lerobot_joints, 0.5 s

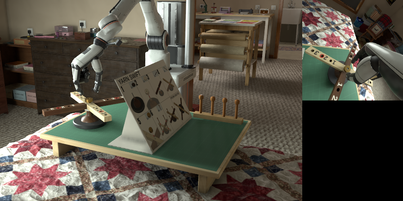R joints -5 32 83 -46 50 48, 776 0 930, -5 2 -100, 81 -58 -5, 27, tips 21 33 177, 21 101 178, 9 61 105, -14 57 94, -30 56 84. Torso joints 470. Base. Camera 1986 886 1348, -86 -41 -30, -43 90 0
{"j1.pos": -5.1, "j2.pos": 32.1, "j3.pos": 83.4, "j4.pos": -46.4, "j5.pos": 49.7, "j6.pos": 47.9, "grip.pos": 20, "thumb_x.pos": 21.1, "thumb_y.pos": 32.7, "thumb_z.pos": 176.6, "index_x.pos": 21.4, "index_y.pos": 100.6, "index_z.pos": 178.4, "middle_x.pos": 9.0, "middle_y.pos": 61.4, "middle_z.pos": 104.8, "ring_x.pos": -14.2, "ring_y.pos": 57.3, "ring_z.pos": 93.5, "little_x.pos": -30.4, "little_y.pos": 55.6, "little_z.pos": 84.4, "t1.pos": 470.2, "forward.pos": 0.0, "left.pos": 0.0, "turn_left.pos": 0.0}

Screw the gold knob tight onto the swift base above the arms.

{"j1.pos": -3.3, "j2.pos": 30.8, "j3.pos": 85.5, "j4.pos": -38.9, "j5.pos": 43.0, "j6.pos": 36.9, "grip.pos": 20, "thumb_x.pos": 20.8, "thumb_y.pos": 31.8, "thumb_z.pos": 176.7, "index_x.pos": 21.0, "index_y.pos": 100.9, "index_z.pos": 178.4, "middle_x.pos": 8.9, "middle_y.pos": 61.5, "middle_z.pos": 105.1, "ring_x.pos": -14.3, "ring_y.pos": 57.3, "ring_z.pos": 93.6, "little_x.pos": -30.1, "little_y.pos": 55.7, "little_z.pos": 84.4, "t1.pos": 470.2, "forward.pos": 0.0, "left.pos": 0.0, "turn_left.pos": 0.0}
